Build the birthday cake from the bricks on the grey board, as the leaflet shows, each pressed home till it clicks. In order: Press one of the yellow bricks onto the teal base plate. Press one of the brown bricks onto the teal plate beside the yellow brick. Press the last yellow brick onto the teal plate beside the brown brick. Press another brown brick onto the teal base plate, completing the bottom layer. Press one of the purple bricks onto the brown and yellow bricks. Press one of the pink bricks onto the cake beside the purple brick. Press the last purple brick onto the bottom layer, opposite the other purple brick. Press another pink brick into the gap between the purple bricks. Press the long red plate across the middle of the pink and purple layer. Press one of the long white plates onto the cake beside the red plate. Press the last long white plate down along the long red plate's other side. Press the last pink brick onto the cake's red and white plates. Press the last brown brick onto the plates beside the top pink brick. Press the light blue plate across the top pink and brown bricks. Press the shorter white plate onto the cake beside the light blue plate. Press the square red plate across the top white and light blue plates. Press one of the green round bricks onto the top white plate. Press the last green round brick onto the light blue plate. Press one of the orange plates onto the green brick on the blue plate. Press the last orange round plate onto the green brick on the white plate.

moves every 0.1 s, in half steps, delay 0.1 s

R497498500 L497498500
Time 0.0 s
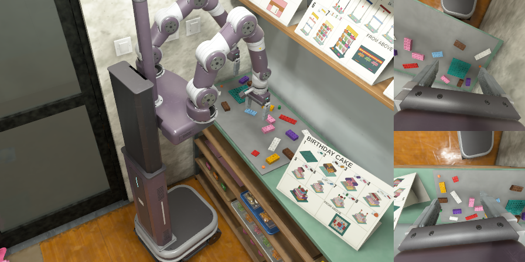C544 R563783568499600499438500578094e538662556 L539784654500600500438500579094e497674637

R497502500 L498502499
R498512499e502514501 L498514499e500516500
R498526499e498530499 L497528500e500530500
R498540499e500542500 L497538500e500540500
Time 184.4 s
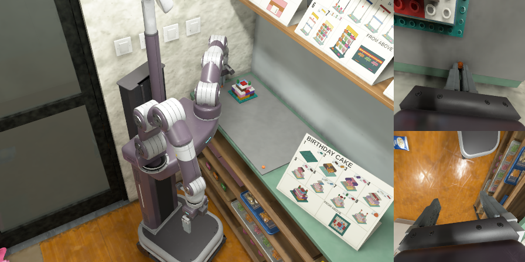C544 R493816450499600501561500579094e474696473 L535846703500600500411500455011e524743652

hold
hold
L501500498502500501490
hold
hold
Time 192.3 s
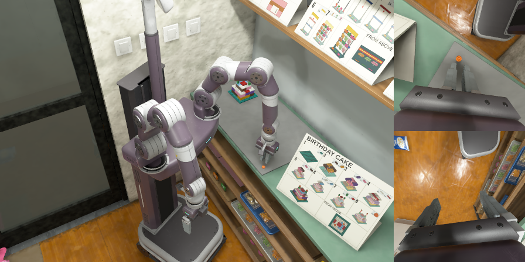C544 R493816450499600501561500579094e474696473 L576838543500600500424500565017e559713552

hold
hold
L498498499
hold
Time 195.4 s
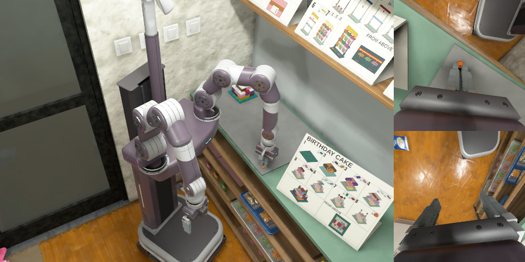C544 R493816450499600501561500579094e473697474 L577846544500600500424500565008e563720551

L498468506
L498464530
L497470558
L498476588
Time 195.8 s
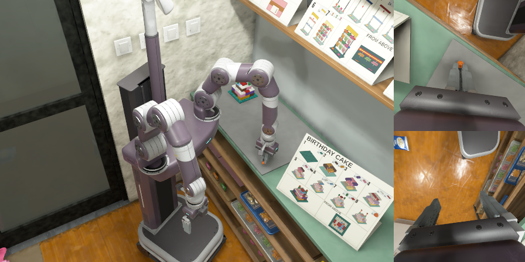C544 R493817450499600501561500579094e473697474 L576840550500600500424501565008e560714557

L498478612
L497480620
L496480624
L496480624
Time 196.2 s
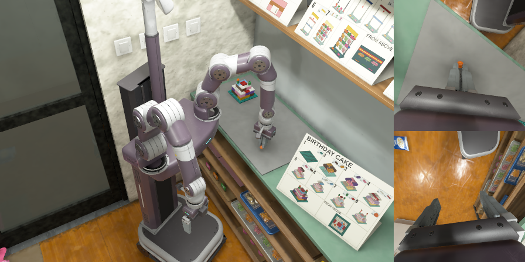C544 R493816450499600501561500579094e473697474 L576836571500600499424501565008e561711571

L496478624504498502500
L496478624
L496480624
L496480624
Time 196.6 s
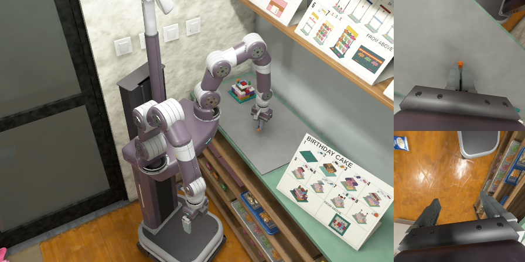C544 R493816450499600501561500579094e473697474 L576831596500600499423501564008e557707590

L494478623
L494478623504498500500
L495478621
L496478622
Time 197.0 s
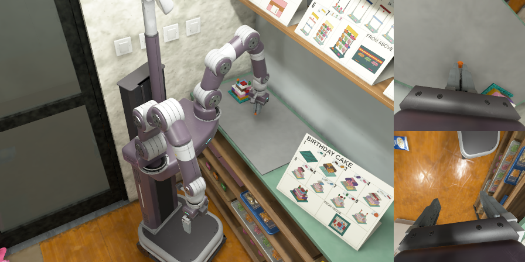C544 R493816450499600501561500579094e473697474 L576827622501600499423501563008e551706605

L496478622
L495480621
L496478622502498501500
L497478620
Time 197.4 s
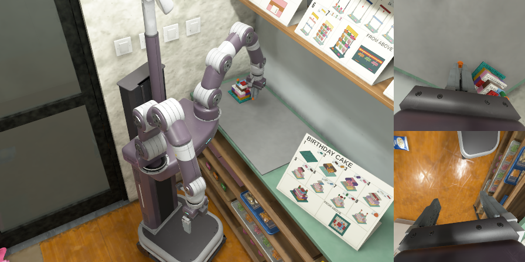C544 R493816450499600501561500579094e473697474 L575823648501600499422501563008e547708617

L495478620
L495480611
L496482596
L497484575
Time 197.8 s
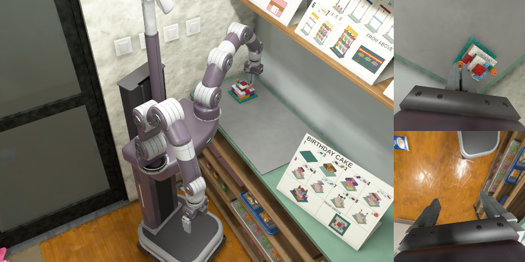C544 R493816450499600501561500579094e473697474 L575819673501600499422501563008e545715629

L498488551
L498496525
L500502506502500501500
hold
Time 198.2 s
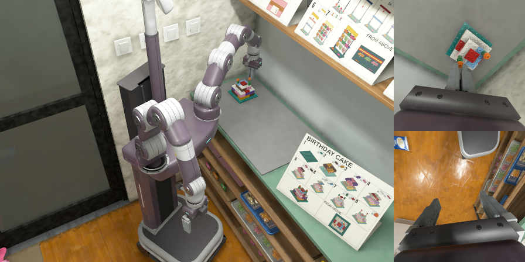C544 R493816450499600501561500579094e473697474 L575817682500600500422501563008e544720634

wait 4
L499498497
hold
L499498497
hold
hold
L499506497
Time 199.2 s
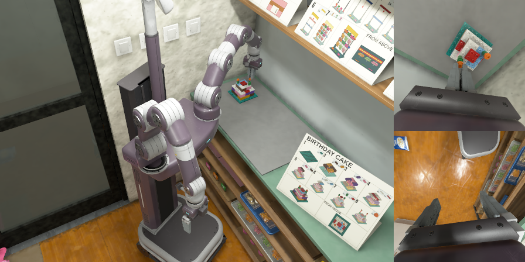C544 R493816450499600501561500579094e473697474 L575818682500600500422500563008e544720634

L499512497
L499514497
L498510499
L498508499
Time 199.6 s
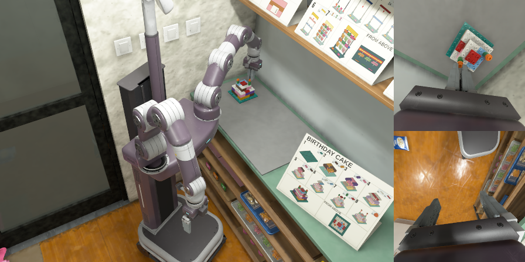C544 R493816450499600501561500579094e473697474 L575820682500600500422500563008e545721634

L498504499
L499502497
hold
hold
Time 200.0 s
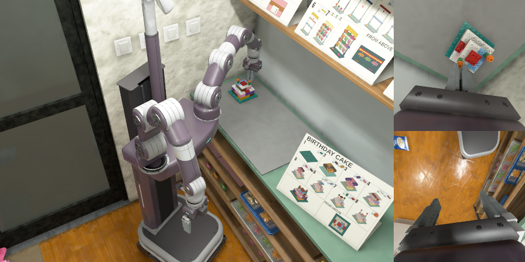C544 R493816450499600501561500579094e473697474 L575821682500600500422500563008e545722635

L499506497
L499512497
L499516497
L499516497
hold
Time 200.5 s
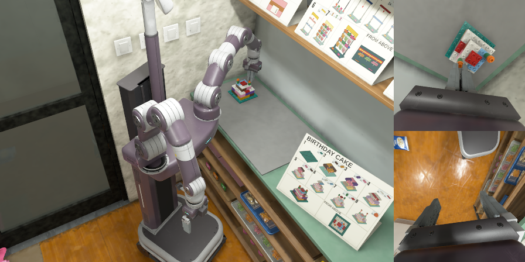C544 R493816450499600501561500579094e473697474 L575822682500600500422500563008e545723635

L499518497
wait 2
L499508497
L499500497
L499498497
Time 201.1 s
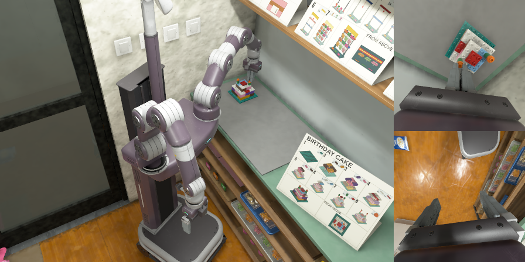C544 R493817450499600501561500579094e474697474 L575822682500600500422500563008e545723635

L499496497500498500510
L499496497500498500509
L499494497500500500500
L498478499
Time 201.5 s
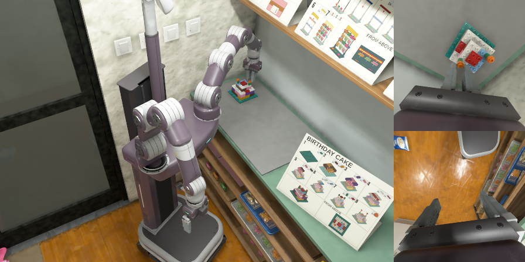C544 R493816450499600501561500579094e473697474 L575822682500600500422500562018e545722635

L497460497
L492444488
L486434477500500500540
L475434461500500500540
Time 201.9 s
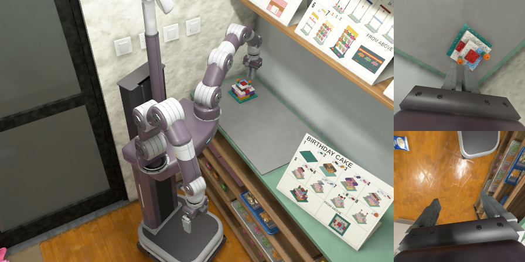C544 R493816450499600500561500579094e473697474 L575815681500600500422500562017e543717632

L467440449500500500540
L463456443500500500537
L464472446497500501500
L476484464
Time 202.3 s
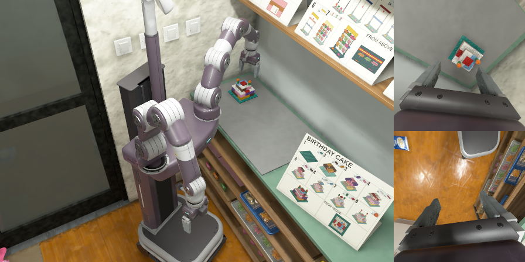C544 R493816450499600501561500579094e473697474 L568803671501600501422500562094e538705623

hold
hold
hold
hold
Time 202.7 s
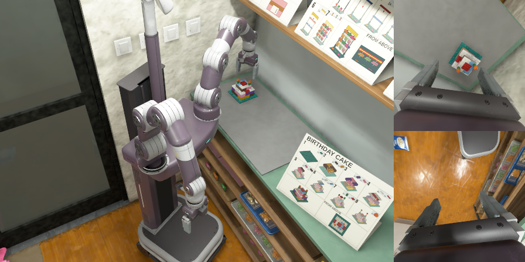C544 R493816450499600501561500579094e473697474 L566801667500600500422500562094e535702620

hold
hold
hold
hold
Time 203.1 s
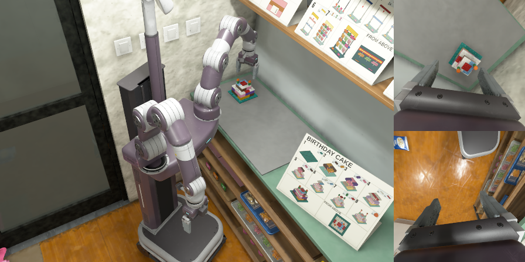C544 R493816450499600501561500579094e473697474 L566801667500600500422500562094e536702620

hold
hold
hold
hold
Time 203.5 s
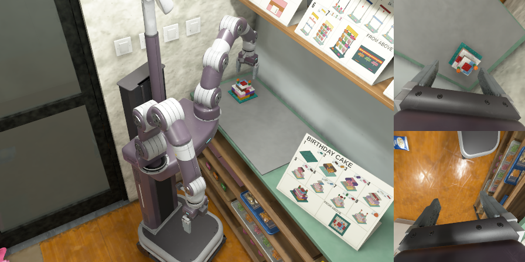C544 R493816450499600501561500579094e473697474 L566801667500600500422500562094e536702620

done
